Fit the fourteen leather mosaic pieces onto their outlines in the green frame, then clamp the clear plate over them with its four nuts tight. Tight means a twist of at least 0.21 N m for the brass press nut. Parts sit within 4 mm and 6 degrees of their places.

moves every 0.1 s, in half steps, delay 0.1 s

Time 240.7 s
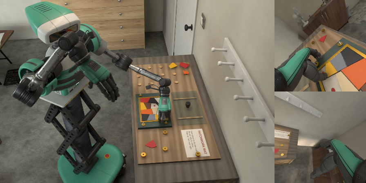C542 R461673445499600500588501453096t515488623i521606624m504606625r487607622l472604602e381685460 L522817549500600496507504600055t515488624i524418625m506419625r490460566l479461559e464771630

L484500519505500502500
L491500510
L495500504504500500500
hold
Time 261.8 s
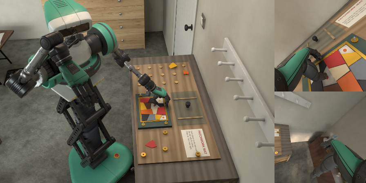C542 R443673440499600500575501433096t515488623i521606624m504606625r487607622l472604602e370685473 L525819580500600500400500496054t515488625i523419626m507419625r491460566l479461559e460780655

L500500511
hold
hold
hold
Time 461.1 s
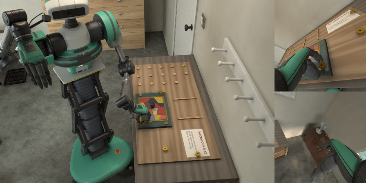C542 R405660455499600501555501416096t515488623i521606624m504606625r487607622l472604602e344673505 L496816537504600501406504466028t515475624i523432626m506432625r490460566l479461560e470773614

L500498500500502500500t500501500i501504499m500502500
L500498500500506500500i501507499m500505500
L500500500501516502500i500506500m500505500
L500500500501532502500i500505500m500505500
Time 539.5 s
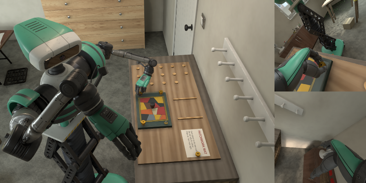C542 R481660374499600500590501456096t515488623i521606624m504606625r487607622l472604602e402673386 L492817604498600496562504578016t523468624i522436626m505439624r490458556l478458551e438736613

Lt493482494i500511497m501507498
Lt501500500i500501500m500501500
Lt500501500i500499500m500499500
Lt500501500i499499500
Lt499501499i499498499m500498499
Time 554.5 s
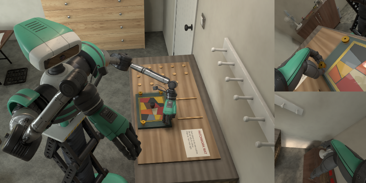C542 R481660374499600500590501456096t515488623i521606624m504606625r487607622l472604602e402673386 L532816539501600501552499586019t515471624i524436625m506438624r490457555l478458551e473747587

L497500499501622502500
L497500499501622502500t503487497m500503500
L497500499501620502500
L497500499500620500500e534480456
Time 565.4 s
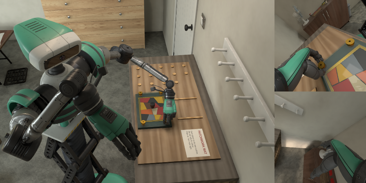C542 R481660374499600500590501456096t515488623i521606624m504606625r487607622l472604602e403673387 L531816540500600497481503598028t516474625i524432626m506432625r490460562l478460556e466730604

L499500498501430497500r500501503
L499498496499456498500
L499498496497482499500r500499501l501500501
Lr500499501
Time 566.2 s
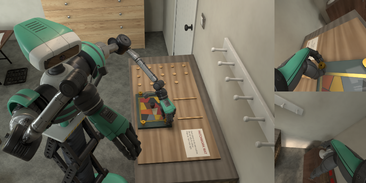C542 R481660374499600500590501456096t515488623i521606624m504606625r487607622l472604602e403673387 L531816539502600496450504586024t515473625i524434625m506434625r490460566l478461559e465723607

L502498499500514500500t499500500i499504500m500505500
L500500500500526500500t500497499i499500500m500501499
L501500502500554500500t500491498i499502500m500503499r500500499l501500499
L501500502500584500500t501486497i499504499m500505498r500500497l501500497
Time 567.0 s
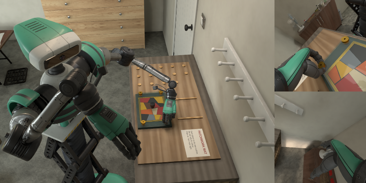C542 R481660374499600500590501456096t515488623i521606624m504606625r487607622l472604602e403674387 L531816539499600496540504592019t517470624i523436625m507435625r490460562l479461556e474740593

L501498497501608502500t498487496i500505498r500500497l500500498
L501498497500608500500
L501498497502608499500r500499497l500499498
L501498497502606499500e542488427
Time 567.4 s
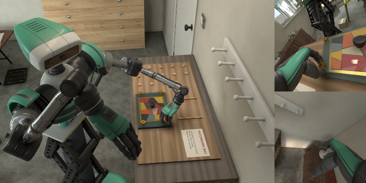C542 R481660374499600500590501456096t515488623i521606624m504606625r487607622l472604602e403673387 L531816539496600498595504530019t517471624i524437625m507436625r490459558l479460553e485743574

L502498499503586501500
L500498500503558501500i499504499r499499499l500499499
L499498498502540499500
L499498498502536499500
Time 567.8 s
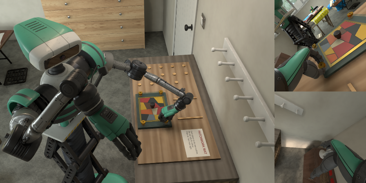C542 R481660374499600500590501456096t515488623i521606624m504606625r487607622l472604602e402673386 L532816539496600500599504489019t517471624i524437625m507436625r490459557l478459552e488741567

L500498500500536500500t497487496r500499499l500499499
L498498501500536500500
L497498499502524499500
L499498498502510499500
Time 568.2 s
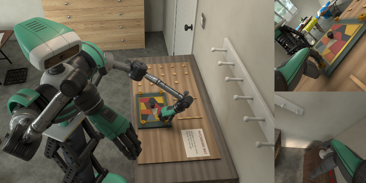C542 R481660374499600500590501456096t515488623i521606624m504606625r487607622l472604602e402673386 L532816539496600501595504469019t516471624i524437625m507436625r490458556l478458551e489741565

hold
hold
L498498501501492497500t499492498i500502499m499505498
L498498501501476497500t500499500i500501500m500501500
L500498500502444499500t500501500i500499500m500499500
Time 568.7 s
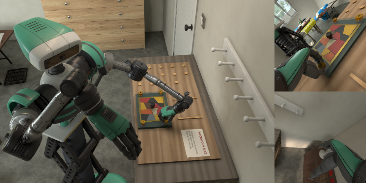C542 R481660374499600500590501456096t515488623i521606624m504606625r487607622l472604602e402673386 L532816539496600501596504472020t516471624i524437625m506436626r490458556l478458551e489741566

L500500500500412500500t500501500i500498500m500498500
L501500502500394500500t500501500i500498500m500498500
L500500504501390497500t501501500i500499500m500498500e467504574
L500500504501390497500
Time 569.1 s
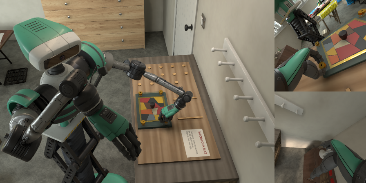C542 R481660374499600500590501456096t515488623i521606624m504606625r487607622l472604602e402673386 L532816539496600499594504533025t515474625i524435625m507433626r490458556l478458551e485743574

L497500503499390498500
L499498503499390498500m500499500r500501502l500501501
L498498501500390500500l500501502e437468594
L498498501499390498500t499500500l501502502
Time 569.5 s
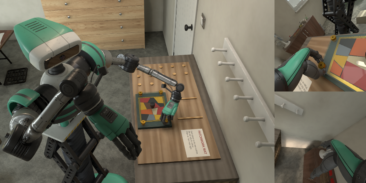C542 R481660374499600500590501456096t515488623i521606624m504606625r487607622l472604602e403673387 L532816539498600497534503594026t516474624i524434625m507432626r490459558l478459552e473740593

L498498501499392498500i499499501r500500502l501502503
L497498499499406498500r500501506l501501505
L499500498499420498500i499499500
L499500498501430497500r500500504
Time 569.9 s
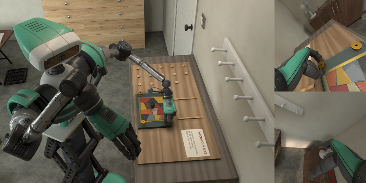C542 R480660374499600500590501456096t515488623i521606624m504606625r487607622l472604602e403673387 L532816539501600496474504596027t515474625i523433626m507432626r490460562l479461556e465728606

L499498496499454498500r500500502l500500502
L499498496r500500502
hold
hold
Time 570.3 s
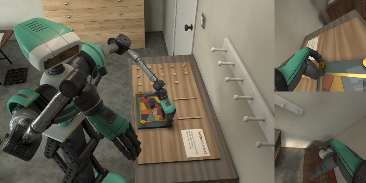C542 R481660374499600500590501456096t515488623i521606624m504606625r487607622l472604602e403673387 L532816539502600497449504586027t515474625i523432625m507432626r490460565l478461559e465723607

L500500500500502500500t500494500i500505500m500506500l500500501
L499498498500506500500
L499498498500516500500t500499500i500505500m500506500
L500500500500530500500t500500499i500505500m500501499
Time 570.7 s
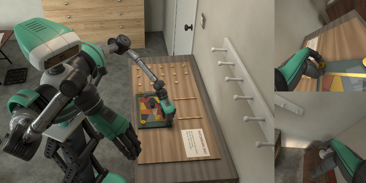C542 R481660374499600500590501456096t515488623i521606624m504606625r487607622l472604602e403673387 L532816539502600497452504588022t515473625i523436626m507436626r490460566l478461560e465724607

L501500502501558502500t500494499i500501500m500503499
L501500502501584502500t500488498i500502499m500505498r500500499l501500499
L501500502498600501500t500484496i499505498m499507497r500500497l501500497e535566443
L502500499498606501500t500484496i499507498m499508497
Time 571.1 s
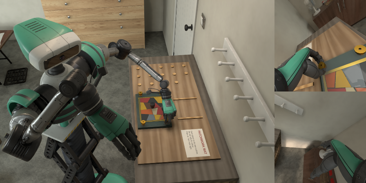C542 R480660374499600500590501456096t515488623i521606624m504606625r487607622l472604602e402673386 L531816539500600496504504600020t516471625i524436626m506436626r490460565l479461558e468735600

L501500497498608501500i499507498r500500497l501500497
L501500497501608502500t499486496r500500497l501499497
L501500497501608502500
L501498497501608502500r500500497l500500498
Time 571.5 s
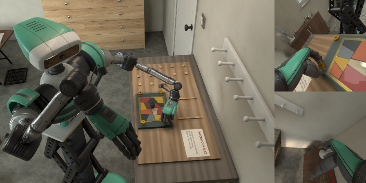C542 R481660374499600500590501456096t515488623i521606624m504606625r487607622l472604602e402673386 L531816539497600496572505569019t516471625i524437625m506437626r490460561l479460555e480743582

L501498497500608500500l500500498
L501498497502608499500t498485496i499506498r500499497l500500498
L499498498502608499500
L499498496503604501500l500499499e522488463
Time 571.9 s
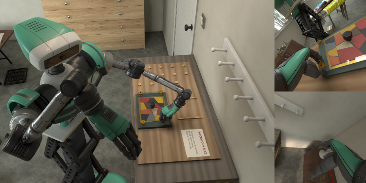C542 R481660374499600500590501456096t515488623i521606624m504606625r487607622l472604602e402673386 L531816539496600498599504509019t516471625i524437625m506437626r490459558l479460553e487742568

L499498496503570501500r499499499l500499499
L499498498503532501500
hold
Lr500499499l500499499
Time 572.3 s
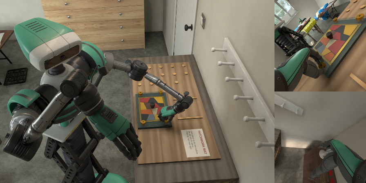C542 R481660374499600500590501456096t515488623i521606624m504606625r487607622l472604602e403673387 L532816539495600501595505468019t516471625i524437625m506437626r490458557l478459552e489741565

L499498498502498499500t498488497i499505499m500506498
L499498498501490497500t499495499i500502499m500502499
L499498498501480497500t500501500i500499500m500499500r500501501l500501501
L500500500502448499500t500501500i500499500m500499500
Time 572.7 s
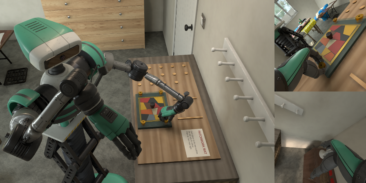C542 R481660374499600500590501456096t515488623i521606624m504606625r487607622l472604602e403673387 L531816539496600501597504475021t516472625i524436625m506436626r490458556l478458551e489741566

L500500500502414499500t500502500i500498500m500498500
L499500503502394499500t500502500i500498500m500498500
L500500504499390498500t500504500i500497500m500497500
L500500504499390498500t500503500
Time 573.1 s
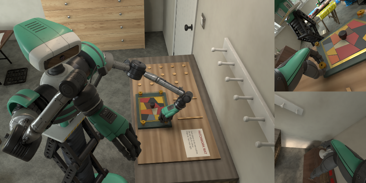C542 R481660373499600500590501456096t515488623i521606624m504606625r487607622l472604602e403673386 L531816538496600499595504532026t516475625i524434625m506434626r490459557l478459552e485743574

L500500504501390497500i500499500e447492593
L499500503502390499500t500499500r500500502l501501502
L498498501499390498500t499498499m500500499r500501506l501502503
L497498499499390498500l501501505
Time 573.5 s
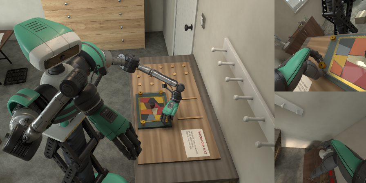C542 R481660374499600500590501456096t515488623i521606624m504606625r487607622l472604602e402673386 L532816539498600497545503589029t516476625i524432626m506432626r490459558l478460553e473740593

L497498499499392498500
L497500499499404498500r500500502l500500503
L497500499499418498500r500500502e482434542
L499500498501430497500r500500502l500500502
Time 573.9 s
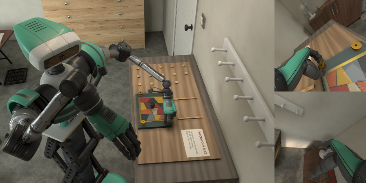C542 R480660374499600500590501456096t515488623i521606624m504606625r487607622l472604602e402673386 L532816539501600497468503595028t515475624i524432626m506432625r490460564l478461558e465729606

L499500498499454498500r500500502
L499498496497480499500
hold
Lt500499500
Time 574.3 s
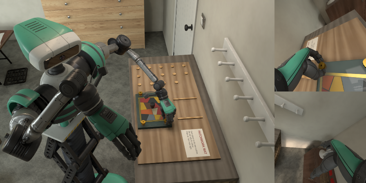C542 R481660374499600500590501456096t515488623i521606624m504606625r487607622l472604602e403673386 L532816539502600496449504586028t515475624i524432626m506432625r490460566l478461559e465724607

Li500502500m500501500
L498500501500502500500t500495500i500506500m500505500
L498500501500504500500
L500498500500514500500t500501500i500506500m500505500
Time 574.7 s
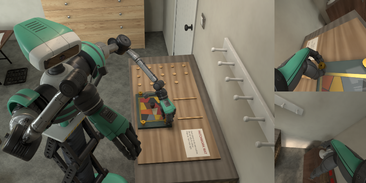C542 R481660374499600500590501456096t515488623i521606624m504606625r487607622l472604602e403673386 L531816539502600496450504587022t515473624i524436626m506435625r490460566l478461559e465724607

L500500500501526502500t500499500i499502500m500501500
L501500502501552502500t500493499i499503499m500502499r500500499
L501500502500580500500t500487497i499505498m500504498r500500497l501500497
L501500502498598501500t500486496i499507497m500506497
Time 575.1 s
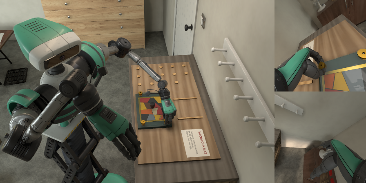C542 R481660374499600500590501456096t515488623i521606624m504606625r487607622l472604602e402673386 L531816539500600496492504600021t516472624i524437626m506436625r490460564l479461558e466731604

L500500500498606501500i499508497r500500497
L502500499500608500500t500487497i499509498m500506498r500500497l501499498
L502498499500608500500l501499498
L502498499501608502500r500500497l500500498e566510407
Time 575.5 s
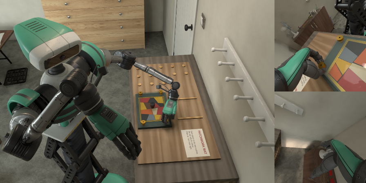C542 R481660374499600500590501456096t515488623i521606624m504606625r487607622l472604602e403673386 L531816539498600496563505578020t515472624i525437626m506437625r490460561l479460555e476743588

L500500500503608501500l500500498
L502500499502608499500r500499497l500500498
L502500499500608500500
L500498500503608501500t500486496r500499498l500499498
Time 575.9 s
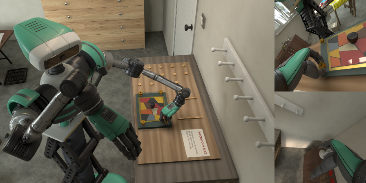C542 R481660374499600500590501456096t515488623i521606624m504606625r487607622l472604602e402673386 L531816539496600498599504513020t515472625i525437626m506437625r490459558l479460553e486742571

L500498500503606501500
L500500500502578499500
L500500500502536499500r499499499l500499499
Lm500504498
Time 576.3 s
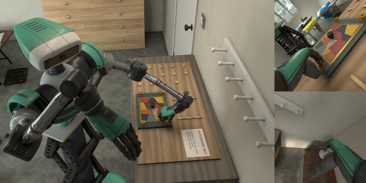C542 R481660374499600500590501456096t515488623i521606624m504606625r487607622l472604602e402673386 L531816539496600501595504469020t515472624i525437626m506437625r490459557l478459551e489742565

Lt500490498i498507498m500503499r500499499
Lr500499499
hold
L500498500500498500500t500493498i499505498m500502499
L500498500500490500500t500498500i500501500m500501500
L500500500500472500500t500501500i500499500m500499500r500501500
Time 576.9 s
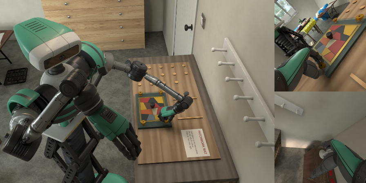C542 R481660374499600500590501456096t515488623i521606624m504606625r487607622l472604602e402673386 L531816539496600501595504470021t515473625i524437626m506437625r490457556l478458551e489742565

L500500500502438499500t500501500i500499500m500499500
L499500503501408497500t500502500i500498500m500498500
L499500503499392498500t501502500i500498500m500497500e476502559
L499500503499390498500t501503500i500497500m500497500
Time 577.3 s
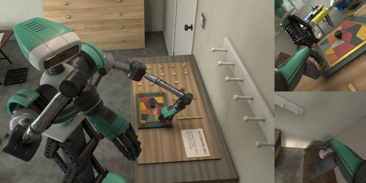C542 R481660373499600500590501456096t515488623i521606624m504606625r487607622l472604602e402673386 L531816539496600499596504528026t515475625i524434626m506434626r490458556l478458551e486743572

L499498503500390500500t500501500i500496500r500501502l500501501
L499498503500390500500t500499500r500501506l501502505
L499498503499390498500i500499499r500501505l500501504
L498498501501390497500l501502504e435466597
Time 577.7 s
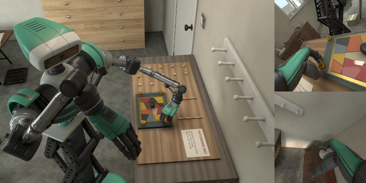C542 R481660374499600500590501456096t515488623i521606624m504606625r487607622l472604602e402673386 L531816539497600497556504582029t515476625i524431626m506432626r490460560l478460554e475742589

L498498501499390498500r500500502l500501504
L497498499499396498500i500501500r500500502l501501504
L497498499499410498500r500500502
L499500496501422497500r500500502
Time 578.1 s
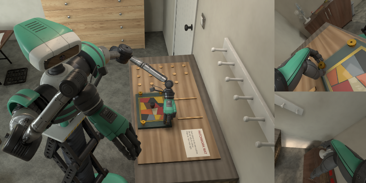C542 R481660374499600500590501456096t515488623i521606624m504606625r487607622l472604602e403673387 L531816540500600497485503599028t515475625i524432625m506432626r490460563l479461558e466731605

L499500496499434498500r500500502
L499498496497460499500r500500502
hold
hold
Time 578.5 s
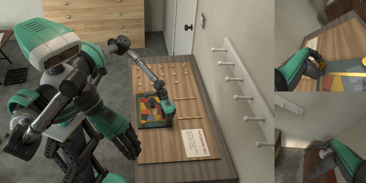C542 R481660374499600500590501456096t515488623i521606624m504606625r487607622l472604602e403673387 L531816539502600496449504586028t515475625i524432625m506432626r490460565l479461559e465724607

Lt500498500i500501500m500501500
L500500500500502500500t500493500i500505500m500506500
L499500498500506500500
L499500498500516500500t500499500i500506500m500506500
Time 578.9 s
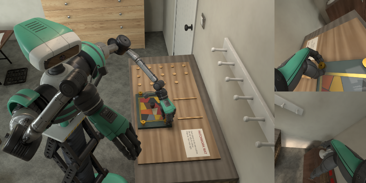C542 R481660374499600500590501456096t515488623i521606624m504606625r487607622l472604602e403673387 L531816539501600496452504588022t515473626i524436626m506436626r490460566l479461559e465724607

L500500500500530500500t500499499i499506500m500501499
L501502502500558500500t500492498i499502499m500503498
L499500503500584500500t500486497i499503499m500505498r500500498l500499498e517560463
L499500503498600501500t501482495i499506497m500507497r500500497l500500497
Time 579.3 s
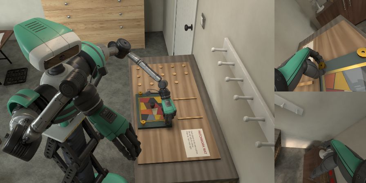C542 R481660374499600500590501456096t515488623i521606624m504606625r487607622l472604602e402673386 L531816539500600496495504600020t516471625i524436626m506436626r490460564l479461558e466733603

L500500500498606501500i499508497l501500497
L499500498501608502500t500485496m500508497r500500497l501499498
L499500498501608502500r500500497l501499498
L499500498501608502500l500500498
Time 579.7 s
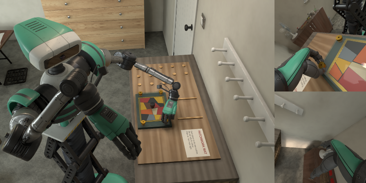C542 R481660374499600500590501456096t515488623i521606624m504606625r487607622l472604602e402673386 L531816539498600496558504581019t516471625i524437625m506437625r490460561l479460555e477743587

L499498498500608500500r500500497l500500498
L500498500502608499500e552492421
L500500500503608501500m500506498r500499497l500499498
L498500501503608501500
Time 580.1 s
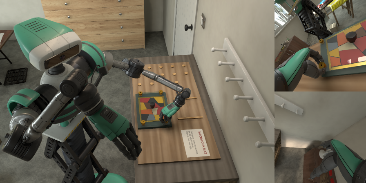C542 R481660374499600500590501456096t515488623i521606624m504606625r487607622l472604602e402673386 L531816539496600499599504509019t516471625i525437625m506437626r491459558l479460553e487742570

L498498501501604502500
L498498501500570500500i498507498r499499499l500499499
L498500501502530499500
hold
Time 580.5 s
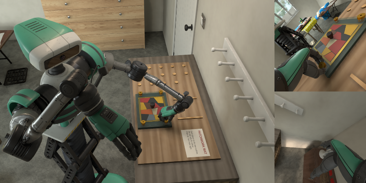C542 R481660374499600500590501456096t515488623i521606624m504606625r487607622l472604602e403673386 L531816539496600501595504469019t516471625i524436625m506437626r490458557l478458551e489742566

Lt498487496i499507498r500498499
Lt498491498i499504499m500504498r500499499
L498500501500492500500t499497499i500502499m500502499
L498500501500480500500t501500500i500499500m500499500r500501501
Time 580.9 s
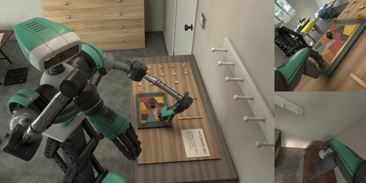C542 R481660374499600500590501456096t515488623i521606624m504606625r487607622l472604602e402673386 L531816539496600501595504471020t516472625i524436625m506437626r490457556l478458551e489742566

L500500500500448500500t501501500i500499500m500499500
L500500500502414499500t501501500i500498500m500498500
L499500503502394499500t500501500i500497500m500497500e479502549
L500500504502390499500t500502500i500497500m500496500
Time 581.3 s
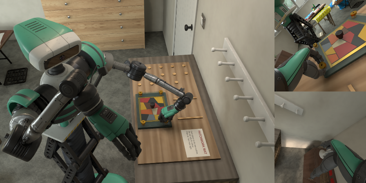C542 R481660373499600500590501456096t515488623i521606624m504606625r487607622l472604602e402673386 L531816539496600500597504522025t516475625i524434625m506434626r490458557l478458551e486743570

L500498504499390498500t500502499
L499498503499390498500r500501502l500501501
L499498503499388498500t499500500r500500504l500501503
L498498501499388498500t499499500i499500500r500501503l500501503
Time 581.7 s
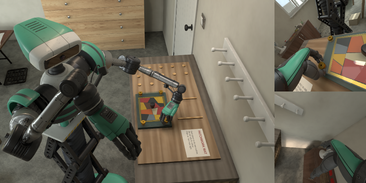C542 R481660374499600500590501456096t515488623i521606624m504606625r487607622l472604602e402673386 L531816539498600497545504589029t516476625i524432625m506432626r490459560l478459553e476743588

L498498501499390498500r500501506l501501506e438452592
L500498500499392498500t500499500
L499498498499404498500t500499500r500500504
L499498498499418498500l500500502
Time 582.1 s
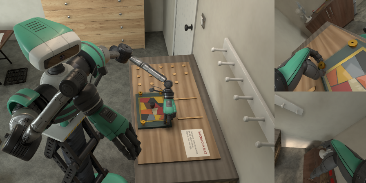C542 R481660374499600500590501456096t515488623i521606624m504606625r487607622l472604602e402673386 L531816539500600497482503598028t515475625i523432625m506432626r490460565l479460558e466732604

L499498498501428497500r500500501
L499498498499452498500r500500501
L499498496497478499500
L499500498
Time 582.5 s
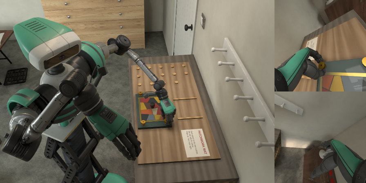C542 R481660374499600500590501456096t515488623i521606624m504606625r487607622l472604602e402673386 L531816539502600497449504586028t515475625i523432625m506432626r490460566l479460560e465724607

hold
Lt500498500i500501500m500503500
L500500500500502500500t500495500i500505500m500506500
L500500500500506500500t500495500
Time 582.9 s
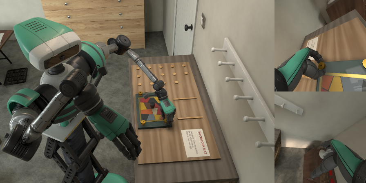C542 R481660374499600500590501456096t515488623i521606624m504606625r487607622l472604602e402673386 L531816539502600497449504586024t515473625i523433625m506434626r490460566l479460560e465724607

L500500500500514500500t499500500i500505500
L500500500500526500500t500500499m500501499
L501500502501554502500t500493498i500502499m500504498
L501500502501584502500t501488497i499503499m500506498r500500497l500500498
